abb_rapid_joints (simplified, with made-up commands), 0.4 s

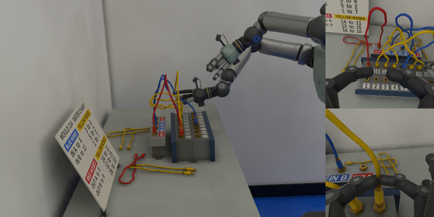R joints 107 27 -129 93 -12 -54 -137, 811 -138 173, 98 0 -21, 0 -100 0, 0, tips 0 -11 130, 23 77 145, 0 7 133, -23 78 145. L joints 136 30 -108 103 -70 -13 -108, 680 131 382, 82 0 -57, 0 -100 0, 17, tips 0 18 129, 23 -103 129, 0 -16 131, -23 -101 131. Torso joints 621. Base. Camera 832 1755 726, 3 -95 -30, -100 -1 -5
T_ROB_R: MoveAbsJ [106.8,27.3,-128.5,93.2,-11.9,-54.4,-136.6], v10, fine, tool0;
T_ROB_R: g_MoveTo 0.0;
T_ROB_R: Set_thumb [0.0,-10.9,130.0];
T_ROB_R: Set_index [23.0,77.3,145.5];
T_ROB_R: Set_middle [0.0,6.5,132.7];
T_ROB_R: Set_ring [-23.0,78.0,145.1];
T_ROB_L: MoveAbsJ [136.2,30.2,-107.7,103.0,-69.7,-12.5,-108.1], v10, fine, tool0;
T_ROB_L: g_MoveTo 16.8;
T_ROB_L: Set_thumb [0.0,18.1,128.8];
T_ROB_L: Set_index [23.0,-103.0,128.9];
T_ROB_L: Set_middle [0.0,-16.4,130.6];
T_ROB_L: Set_ring [-23.0,-100.9,130.8];
Set_torso [621.0];
Set_base [0.0,0.0,0.0];

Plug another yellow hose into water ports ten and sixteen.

T_ROB_R: MoveAbsJ [105.4,26.6,-129.1,91.8,-9.8,-54.4,-137.6], v30, fine, tool0;
T_ROB_R: Set_thumb [0.0,1.1,122.0];
T_ROB_R: Set_index [23.0,77.2,145.5];
T_ROB_R: Set_middle [0.0,-12.9,118.2];
T_ROB_R: Set_ring [-23.0,77.1,145.1];
T_ROB_L: MoveAbsJ [136.1,30.1,-107.8,102.8,-69.7,-12.5,-108.1], v10, fine, tool0;
T_ROB_L: g_MoveTo 17.5;
T_ROB_L: Set_thumb [0.0,17.8,128.7];
T_ROB_L: Set_index [23.0,-102.2,129.8];
T_ROB_L: Set_ring [-23.0,-103.2,128.5];
Set_base [0.1,-0.1,0.0];
